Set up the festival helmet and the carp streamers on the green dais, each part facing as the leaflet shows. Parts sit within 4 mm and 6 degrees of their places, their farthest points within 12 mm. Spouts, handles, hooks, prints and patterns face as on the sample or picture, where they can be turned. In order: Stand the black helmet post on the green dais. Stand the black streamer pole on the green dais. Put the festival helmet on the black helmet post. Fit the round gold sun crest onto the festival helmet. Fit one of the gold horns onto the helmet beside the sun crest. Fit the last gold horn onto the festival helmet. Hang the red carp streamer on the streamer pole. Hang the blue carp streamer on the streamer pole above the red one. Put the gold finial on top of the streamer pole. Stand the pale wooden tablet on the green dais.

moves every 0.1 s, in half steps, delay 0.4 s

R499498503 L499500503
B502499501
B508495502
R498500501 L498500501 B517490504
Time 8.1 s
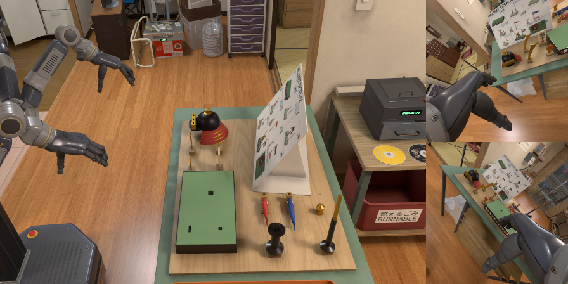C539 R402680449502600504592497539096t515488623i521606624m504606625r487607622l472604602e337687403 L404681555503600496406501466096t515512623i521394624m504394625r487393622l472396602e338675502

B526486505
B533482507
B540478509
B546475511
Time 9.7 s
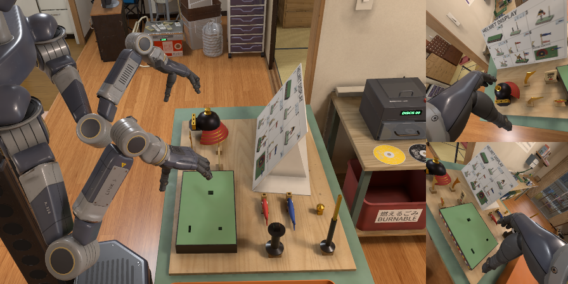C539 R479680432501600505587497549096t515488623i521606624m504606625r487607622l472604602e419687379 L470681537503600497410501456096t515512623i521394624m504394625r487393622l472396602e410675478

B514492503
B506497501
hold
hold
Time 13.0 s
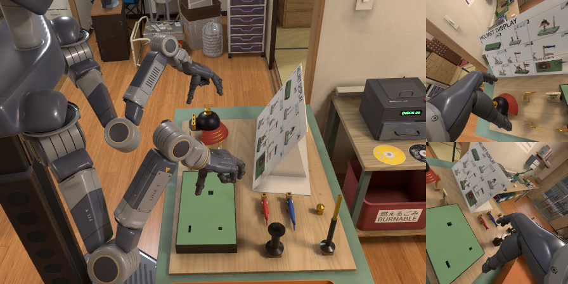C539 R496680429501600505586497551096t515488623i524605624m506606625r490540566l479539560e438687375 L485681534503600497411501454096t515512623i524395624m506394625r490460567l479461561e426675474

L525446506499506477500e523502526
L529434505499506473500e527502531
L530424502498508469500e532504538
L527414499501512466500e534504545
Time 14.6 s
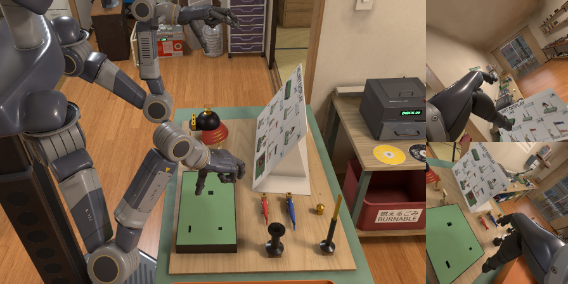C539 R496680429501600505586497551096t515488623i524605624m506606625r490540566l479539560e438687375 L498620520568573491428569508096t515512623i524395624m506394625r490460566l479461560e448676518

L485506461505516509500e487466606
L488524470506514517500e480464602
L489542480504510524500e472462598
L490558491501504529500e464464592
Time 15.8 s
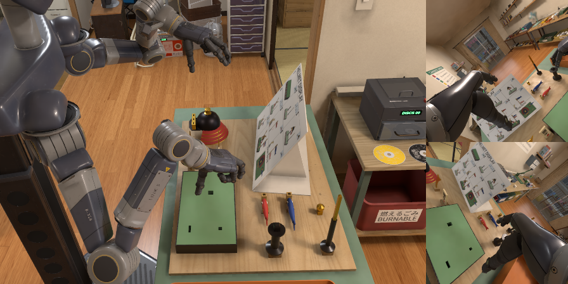C539 R496680430501600505586497551096t515488623i524605624m506606625r490540566l479539560e438687375 L489642508529595488410532529096t515512623i524395624m506394625r490460566l479461560e433654578

L484536522496488520500e472484522
L487526517497490516500e480486515
L489516512499494509500e486492509
L494508506499496504500e493496504
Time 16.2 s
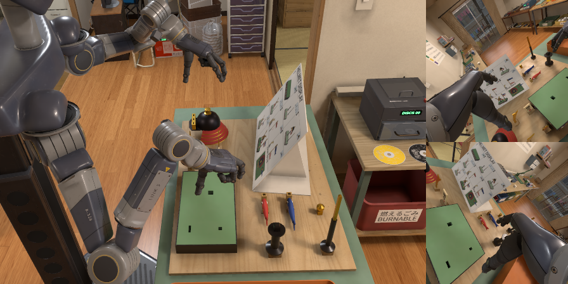C539 R496680430501600505586497551096t515488623i524605624m506606625r490540566l479539560e438687375 L485655515509599486402511517096t515512623i524395624m506394625r490460566l479461560e424649586

L496502501
hold
hold
hold
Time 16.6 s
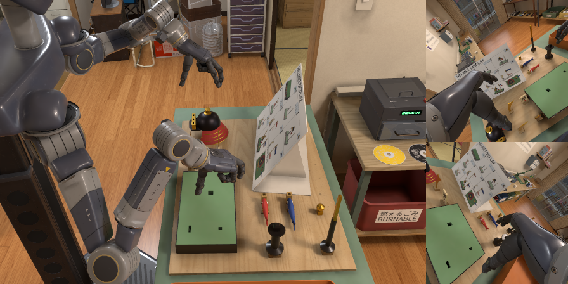C539 R496680430501600505586497551096t515488623i524605624m506606625r490540566l479539560e438687375 L483659517501599485401503512096t515512623i524395624m506394625r490460566l479461560e420646588

hold
L496498499
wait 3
Re500490487
Re494470464
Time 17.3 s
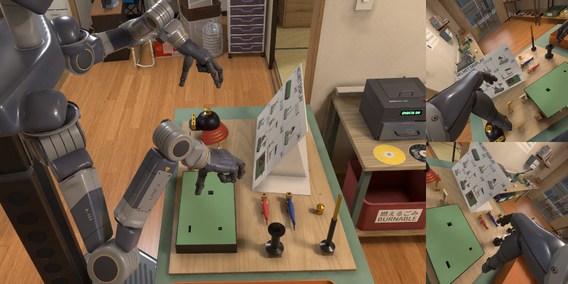C539 R496680430501600505586497551096t515488623i524605624m506606625r490540566l479539560e438687375 L482659517501599485401503511096t515512623i524395624m506394625r490460566l479461560e420646588

Re488452447
Re487442443
Re486436446
R498498501e487432449
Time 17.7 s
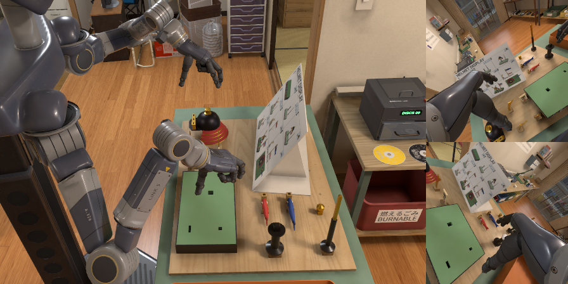C539 R496680430501600504586497551096t515488623i524605624m506606625r490540566l479539560e437684371 L482659517501599485401503511096t515512623i524395624m506394625r490460566l479461560e420646588

Re488424453 L498498501
Re488422458
Re488418464
Re487414468
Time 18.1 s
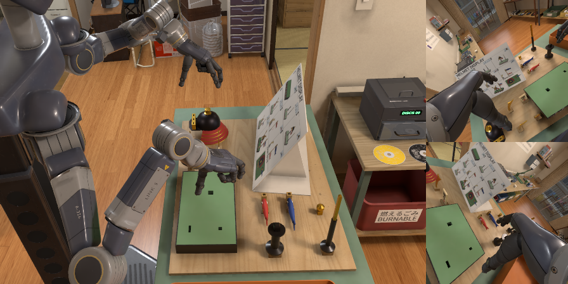C539 R496680430501600504586497551096t515488623i524605624m506606625r490540566l479539560e434670359 L482659517501599485401503511096t515512623i524395624m506394625r490460566l479461560e420646588

Re490408476
Re490410482
Re492414490
hold
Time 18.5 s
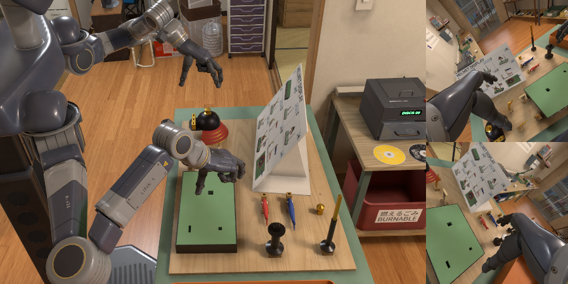C539 R496680430501600504586497551096t515488623i524605624m506606625r490540566l479539560e432651351 L482659517501599485401503511096t515512623i524395624m506394625r490460566l479461560e420646588

hold
hold
R510510492504508501500t500502501i500497501m500498500e497508499 L504514494500506500500t500498501i500503501m500502500e499500498
R520524485511516501500t500510501i500487501m500490500e493520498 L511532490497512499500t500490501i500513501m500510500e498528494
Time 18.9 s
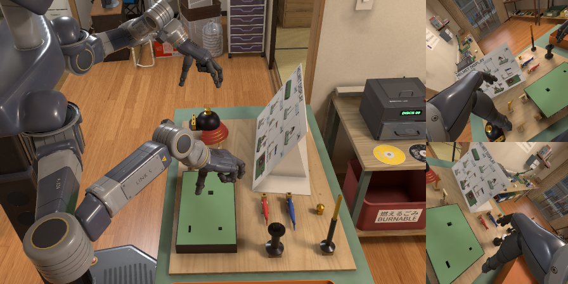C539 R496680430501600504586497551096t515488623i524605624m506606625r490540566l479539560e430635348 L482659517501599485401503511096t515512623i524395624m506394625r490460566l479461560e420646588

R530536477516522503500t500511501i500486501m500488500 L525556481495520497500t500489501i500514501m500512500e500556487
R539542472520528502500t500513501i500488500m500488500 L535578473495530497500t500487501i500512500m500512500e500566481
R542544469520530502500t500512500i500490500m500488500 L540590469495534497500t500488500i500510500m500512500e501566477
R540546469520532504500t500512500i500489500m500488500 L540592469493532498500t500488500i500511500m500512500e502562474
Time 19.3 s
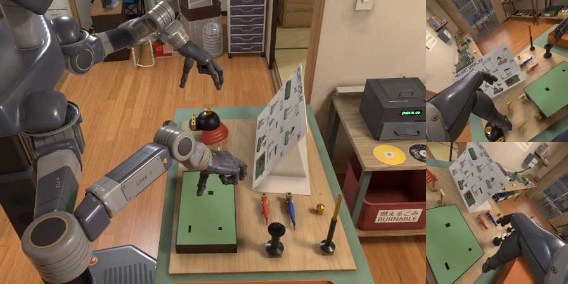C539 R499683428501600508589495545096t515491624i524601626m506603625r490540566l479539560e429637348 L484662516501599484401503516096t515509624i524399626m506397625r490460566l479461560e420649588

R538546470520532504500t500512500i500489500m500488500 L540592469493532498500t500488500i500511500m500512500e507556470
R539546472520530502500t500512500i500490500m500488500 L540592469494534496500t500488500i500511500m500512500e512548466
R541546471520530502500i500495500m500495500 L540590468494534496500t500489500i500505500m500511500e518542465
R541546471520532502500t500502500i500496500m500495500 L538584470494530496500i500506500m500505500e521534463
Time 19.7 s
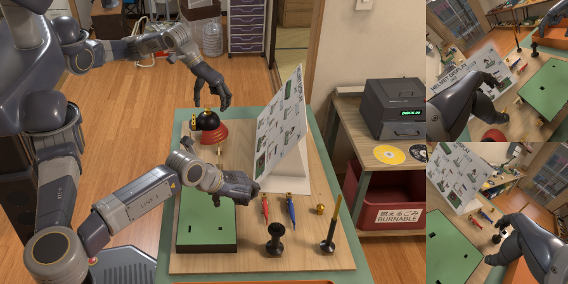C539 R508693422501597523597493524064t515507625i524584626m506587625r490540566l479539560e426648348 L493681509497598480408505538064t515493625i524416626m506413625r490460566l479461560e420663583

R539544472520532502500t500502500 L529564480495522497500t500498500m500503500
R537544473520530504500t500504499i500496499m500496499r500500499l500501499 L517540488497514499500m500502500l500500499
R537546473520530504500t500502500i500499500m500499500r500501500 L506518494499508498500t500493499i499505499m500506499r500500498l500499498
R537544473520530502500i500501500 Lt500499500i500500499m500501500r500499500l501500500
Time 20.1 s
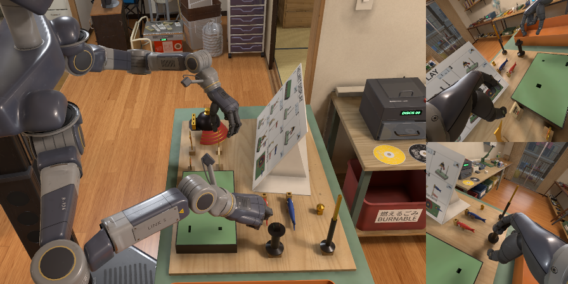C539 R518703417506593537600494499044t515518625i524576626m506577625r490540566l479539560e424659351 L502701502493597477420509560039t515480625i524425626m506426625r490460566l479461560e424672576

R532536476517526501500 Li500499500r500500501
R521530482511520501500 Lr500500501
R511528490504510505500 Lt500501500
hold
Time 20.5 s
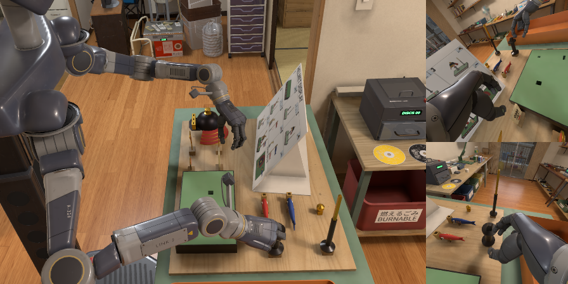C539 R527713411514586550597498476039t515520624i524572625m506574625r490540566l479539559e424669355 L505706500492597477425510565031t515476624i523430625m506430625r490460565l478461559e426674573

R500498500500500500500
hold
hold
hold
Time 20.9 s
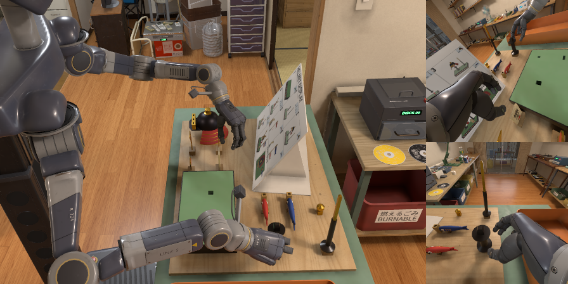C539 R531717409517583553595501467040t515519625i524574625m506575625r490541566l479539559e425673357 L505706501492597477425510565036t515479624i524428625m506428625r490460566l479461560e426674573

R496496501 L499500503
R496496501 L499500503
R496496501
L496498501
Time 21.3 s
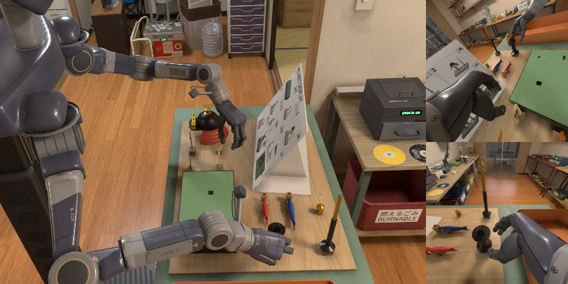C539 R531717409517583553595501467040t515519625i524575625m506575625r490541566l479539559e425673357 L504706501493597477425510565036t515479624i524428625m506428625r490460566l479461560e426674573

hold
hold
R501506508
R505518515499500498500
R510532524e518514515
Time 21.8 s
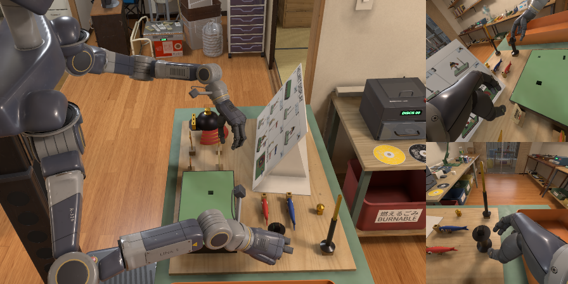C539 R530716409517583553595501467040t515519625i524575625m506575625r490541566l479539559e424673357 L504706501493597477425510565036t515479624i524428625m506428625r490460566l479461560e426674573

R513540527499498498500
R511538528
R508532523499500498500
R504524518
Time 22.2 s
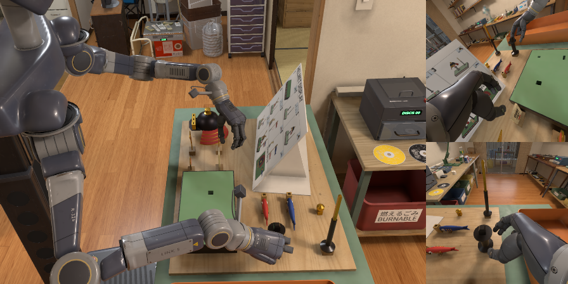C539 R531719411518583553595500467040t515519625i524575625m506575625r490541566l479539559e426675359 L504706501493597477425510565036t515479624i524428625m506428625r490460566l479461560e426674573

R501518515
hold
R499500503
hold
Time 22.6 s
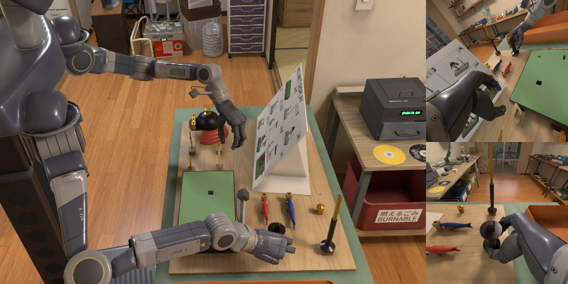C539 R534728416518583553595499468040t515519625i524575625m506575625r490541566l479539559e429679363 L504706501493597477425510565036t515479624i524428625m506428625r490460566l479461560e426674573

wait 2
Rt500505500i500495500m500496500
Rm500495500
Rt500505500i500495500m500495500
Rt500505500i500495500m500495500
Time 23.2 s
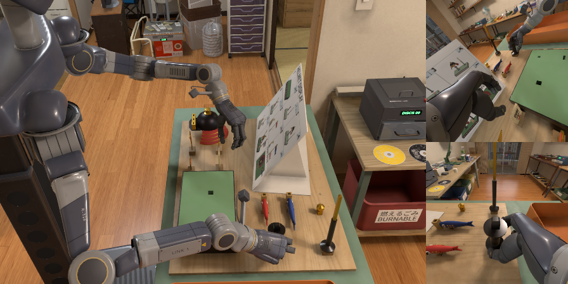C539 R534729418518583553595499468040t515519625i524575625m506575625r490541566l479539559e429680364 L504706501493597477425510565036t515479624i524428625m506428625r490460566l479461560e426674573

Rt500505500i500495500m500495500
Rt500505500i500494500m500495500
R498500501t500505500i500494500m500494500
Rt500502500i500494500m500494500
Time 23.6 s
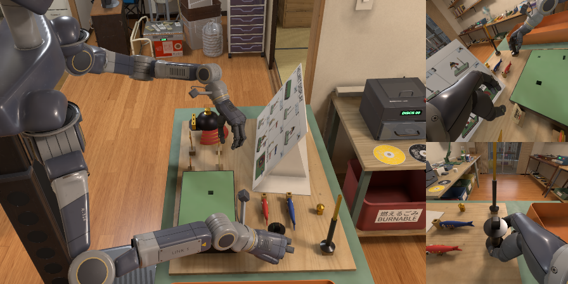C539 R534729418518583553595499468029t515525625i524569626m506569625r490541566l479539559e429680364 L504706501493597477425510565036t515479624i524428625m506428625r490460566l479461560e426674573

Rt500500499i500494500m500493499
Ri500499500m500492499
Rm500492498
Rt500501500m500492499
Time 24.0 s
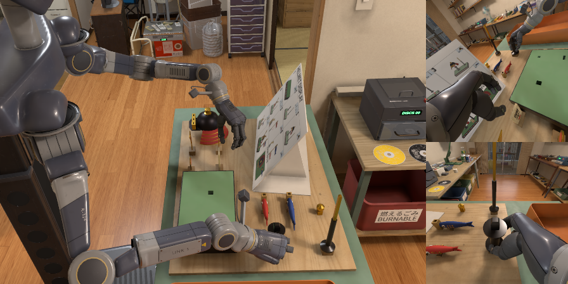C539 R535729417519583553595499468022t515528625i524563626m506567626r490541566l479539559e429680364 L504706501493597477425510565036t515479624i524428625m506428625r490460566l479461560e426674573

Rt500501500
Ri499497499m499497499
Rt500507498i499495498m499495497r500500499
Rt501513497i499492498m499492496r500500497l500500497
Rt501515496i499492498m499490496
Rr500500497
Rt501514496i498492497r500500497l501501498
Rl501501498
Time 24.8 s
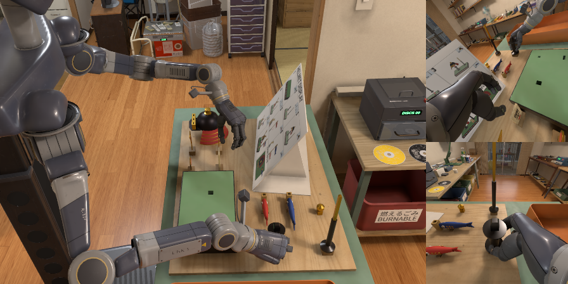C539 R535729417519583552595499468019t515527624i524560625m507562626r490541565l479540559e429680364 L504706501493597477425510565036t515479624i524428625m506428625r490460566l479461560e426674573

Rr500500497l501501498
R494500502r499500497l500500498
R494488502
R496472501r500501497l500500498
R496448501e508476485
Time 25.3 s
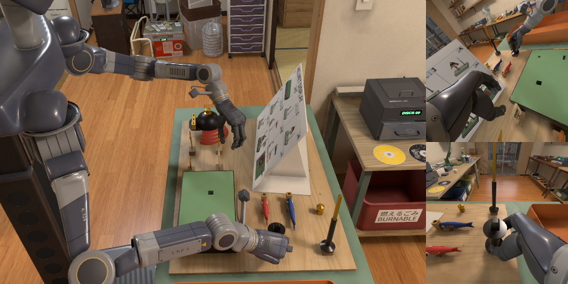C539 R535729417519583552595499468018t515528624i524560626m506562626r491541561l479540555e429680364 L504706501493597477425510565036t515479624i524428625m506428625r490460566l479461560e426674573

R493432504e509470482
R486426515t502512497i499493498m500493497r499501498l500501499e506476485
R474430528t501511498m500494498e503484491
R455454549t501512497r499501499e494506500
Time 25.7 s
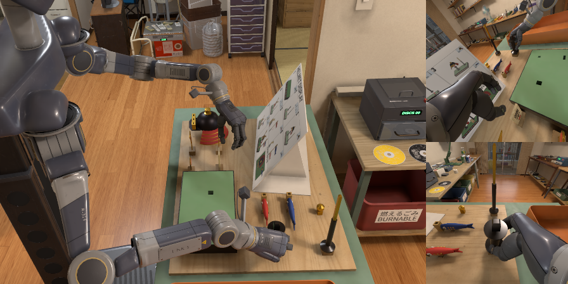C539 R535723417519583553595499468017t515528624i524560625m506561626r490541558l479541552e429678362 L505706501493597477425510565036t515479624i524428625m506428625r490460566l479461560e426674573

R438484567t501514496m500493497r500501499e486528513
R431500576t502515496i499493498e482540523
R431502576500502500500e484542529
R431504576e488542534
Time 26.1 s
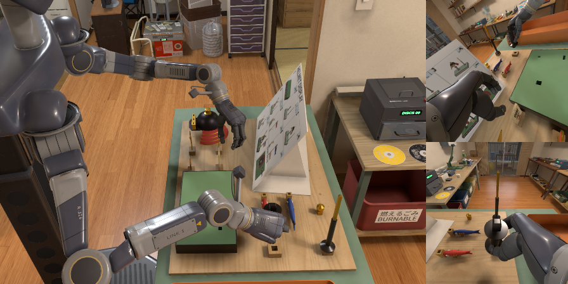C539 R529710423519583552595499468018t515528624i524560625m506561626r490542556l478542551e429675360 L504706501493597477425510565036t515479624i524428625m506428625r490460566l479461560e426674573

R431504578501500502500t501515496e493540534
R431504576e496538537
R431502576e497536541
R431502576e500536544
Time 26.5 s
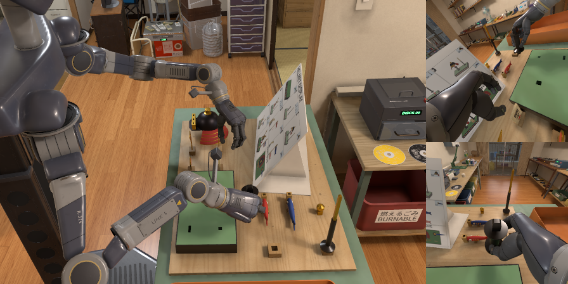C539 R514710440519583552594499467017t515528624i524560626m507561626r490543556l478542551e424685366 L504706501493597477425510565036t515479624i524428625m506428625r490460566l479461560e426674573

R430504574500500500500e503534547
R438510565e502528544
R449516555e498522539
R467524534501500502500e497514522
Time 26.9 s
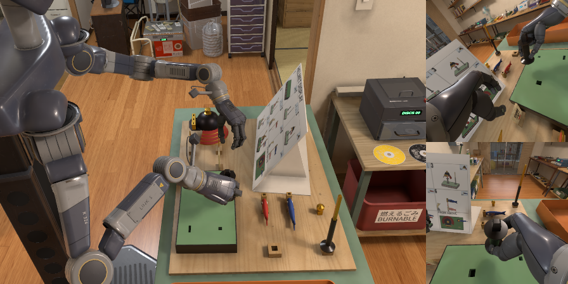C539 R499711456519583553594500467017t515528624i524560626m507561626r490543556l478542551e423693375 L504706501493597477425510565036t515479624i524428625m506428625r490460566l479461560e426674573

R486526513t502513497e498504507
R496516501t501510498i499494499m499494498e498500501
Re500498500
Rt501511497i499495498m499495498
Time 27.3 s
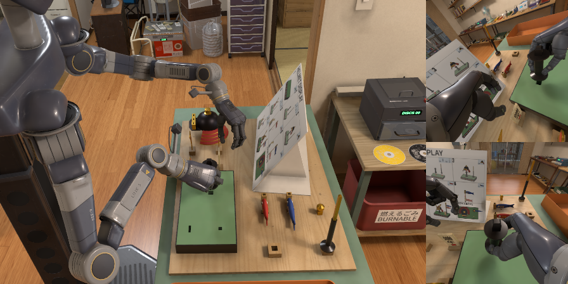C539 R488715468519583552594500466017t515528624i524560626m507561626r490543556l478542551e422698382 L504706501493597477425510565036t515479624i524428625m506428625r490460566l479461560e426674573

hold
hold
hold
R499500498
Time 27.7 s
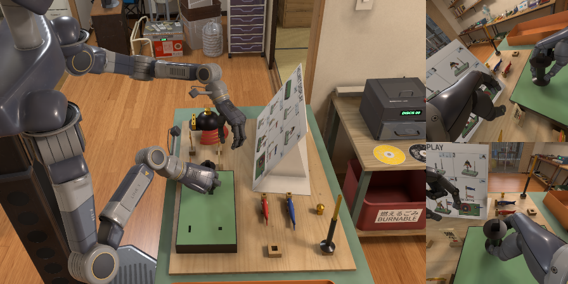C539 R488717469518583553594501466018t515527624i524560626m506561626r490543556l478542551e422698382 L504706501493597477425510565036t515479624i524428625m506428625r490460566l479461560e426674573

R499500496
hold
hold
hold
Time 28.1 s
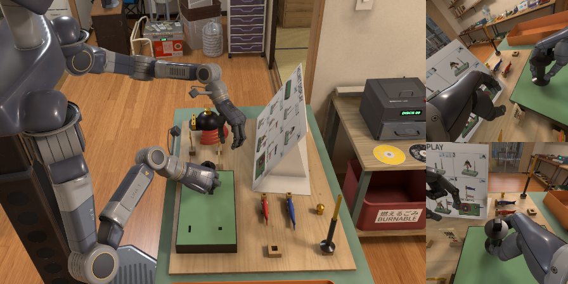C539 R488717468518583553594501466018t515528624i524560626m506561626r490543556l478542551e422698382 L504706501493597477425510565036t515479624i524428625m506428625r490460566l479461560e426674573

R504506499491498499500
R508512499487498498500
R504508501491498499500
hold
hold
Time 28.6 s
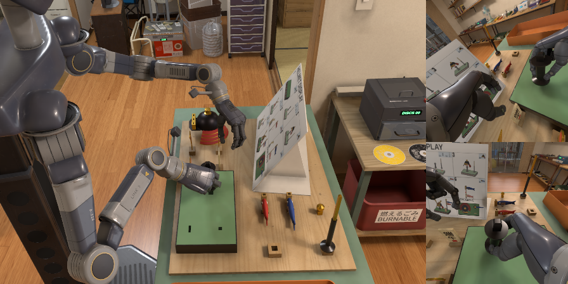C539 R488717468518583552594500467018t515528624i524560626m506561626r490543556l478542551e423698382 L504706501493597477425510565036t515479624i524428625m506428625r490460566l479461560e426674573

R497502499
R499506498
R499508498
R497508499
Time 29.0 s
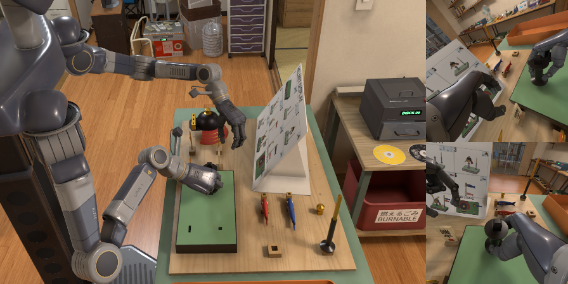C539 R489719468518586547595498468018t515528624i524560626m506561626r490543556l478542551e424698383 L504706501493597477425510565036t515479624i524428625m506428625r490460566l479461560e426674573

hold
Rt501512497i498493498
Rt501513497i498492498m500494498
Rt501515496m500493497
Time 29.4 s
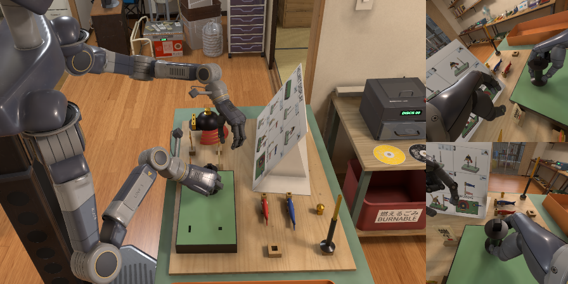C539 R489720468518586547595498468018t515528624i524560626m506561626r490543556l478542551e423698382 L504706501493597477425510565036t515479624i524428625m506428625r490460566l479461560e426674573

R497504499
R497508499i499492497
R497512499
R497516499
R498520501
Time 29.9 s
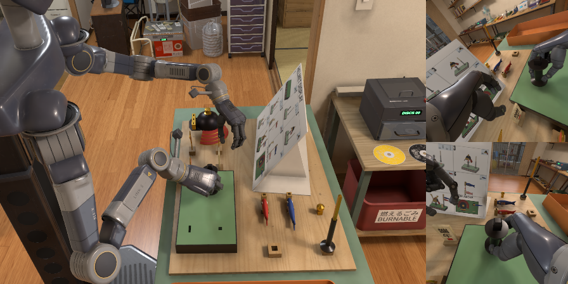C539 R489720468518586548595498468017t515528624i524560626m506561626r490543556l478542551e423698382 L504706501493597477425510565036t515479624i524428625m506428625r490460566l479461560e426674573

R498522501
R498522501498500501500
R498520501
R496520501
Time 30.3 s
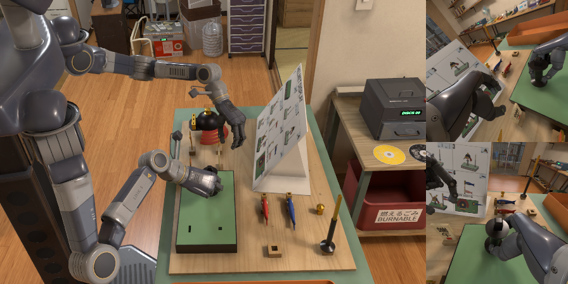C539 R489722468519586548595497468017t516528624i524560625m506560625r490543556l478542551e423698382 L504706501493597477425510565036t515479624i524428625m506428625r490460566l479461560e426674573

Rt499515496m500495499
Rt500515496m499493498
hold
R497518499
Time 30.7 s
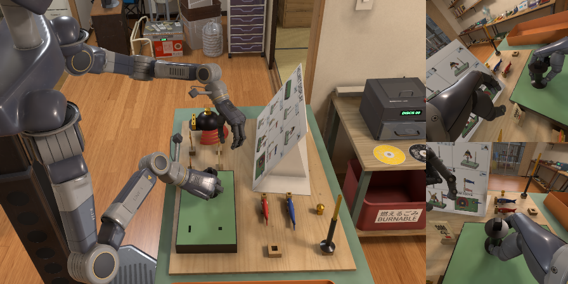C539 R489724468520586548595496468017t516528624i524559625m507560624r490543556l478542551e422698381 L504706501493597477425510565036t515479624i524428625m506428625r490460566l479461560e426674573

R497518499
hold
Rt500511497i499494498m499494498
R497514499t500504499i500498499m500498499
R497508499t500499500i500501500m500501500
R497502499t500498500i500503500m500502501
R497498499t500497500i500504500m500504501
Rt500496500i500504500m500505501
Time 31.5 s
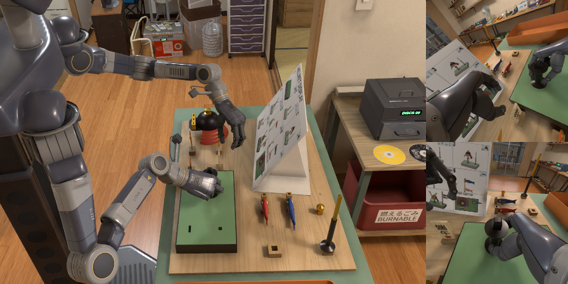C539 R489724468520586547595496468018t517527624i524559625m507560624r490543556l478542551e422698381 L504706501493597477425510565036t515479624i524428625m506428625r490460566l479461560e426674573

R496498501500498500500t499491500i500512500m500513501r500500503l500499502
Rt499494500m500510501r500499504l501498505
Rt499498500i499508500r500498507l500499504
Rr500499504
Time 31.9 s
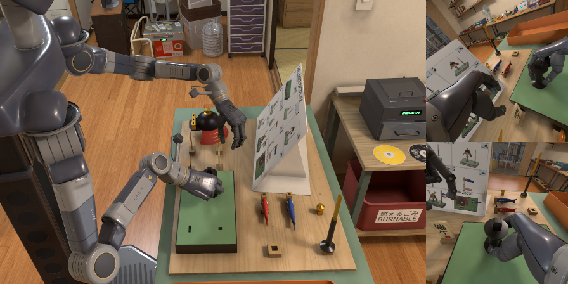C539 R489725468518586547595497468025t517524624i524563625m507564624r490543556l478542551e422698382 L504706501493597477425510565036t515479624i524428625m506428625r490460566l479461560e426674573

Rr500501504l500500502
Rr500500502
Rr500500502
R497496499l500500502
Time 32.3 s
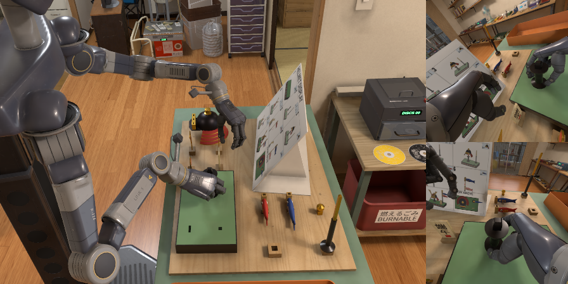C539 R489724468518586547595497469040t516519624i524574625m507574625r490541562l478540556e423698382 L504706501493597477425510565036t515479624i524428625m506428625r490460566l479461560e426674573

R496484493r500500502
R492468484r500499501
R489446468r500499501
R488428453t499504500i500496500m500495500r500499501l501499501
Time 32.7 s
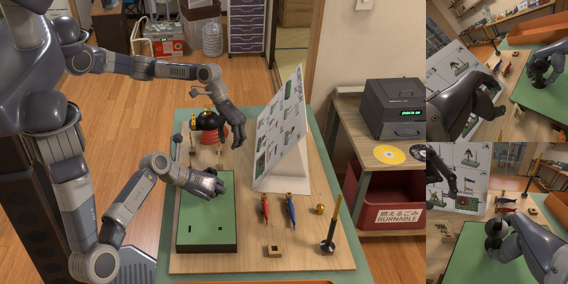C539 R489724468518586547595497469039t516519624i524574625m507574625r490541564l478540557e423698382 L504706501493597477425510565036t515479624i524428625m506428625r490460566l479461560e426674573

R493430435t499505500i500495500
R502442419t500505500e480454439
R512450411i500499500e471446434
R521456411500502500500t501508499i500497500m499496499r500500498l500500498e470446443
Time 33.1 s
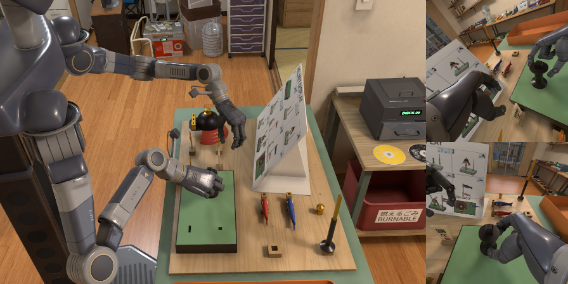C539 R487713461518586547595497469038t515520624i523573625m507573625r490540566l478540559e422695377 L504706501493597477425510565036t515479624i524428625m506428625r490460566l479461560e426674573

R541468421498504501500t500501500i500499500m500498500r500500499l500501500e490454459
R564480434495504504500m500501500r500501500l500500501
R583494451493506504500m500502500r500500501l500500501
R592504465495506504500e563476500
